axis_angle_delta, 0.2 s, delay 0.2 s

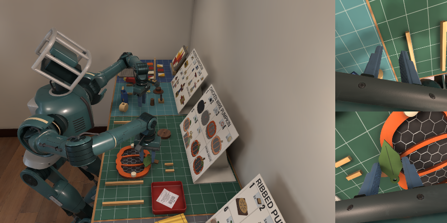R 464 -101 50, 0 0 -100, -100 -7 0, 39. L 334 263 108, -1 0 -100, -23 -97 0, 31. Base. Camera 683 -907 863, -14 82 -55, 98 19 4

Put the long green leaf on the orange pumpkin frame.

right position: -0.2 0.0 -1.8; rotation: 0.51 -0.72 -0.46 0.5; gripper: 2.9
base: 0.0 0.0 0.0
